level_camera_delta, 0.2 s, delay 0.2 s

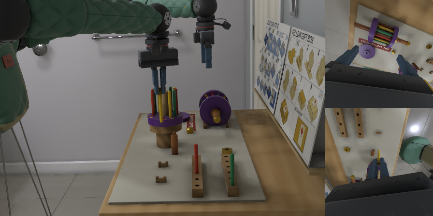R -22 282 1280, 0 100 0, -98 0 -21, 8. L 153 267 1655, 0 100 0, 4 0 -100, 110. Camera 509, -1 26 97, 100 5 0

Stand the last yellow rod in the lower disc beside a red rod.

R478498595500496500492 L500500500500500500500
